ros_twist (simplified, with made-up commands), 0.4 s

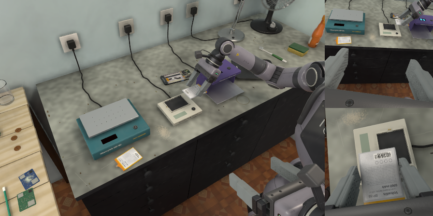R 416 -443 111, 53 30 -80, 49 -87 0, 63. L 361 79 337, 35 -82 -45, -93 -38 -3, 94. Camera 552 320 777, 0 -70 -72, -100 0 0

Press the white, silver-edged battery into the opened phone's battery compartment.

right_twist: {linear: {x: 0.118, y: -0.200, z: -0.005}, angular: {x: 0.00, y: -0.01, z: 0.00}}
right_gripper: {position: 0.055}
left_twist: {linear: {x: 0.000, y: 0.000, z: 0.000}, angular: {x: 0.00, y: 0.00, z: 0.00}}
left_gripper: {position: 0.094}
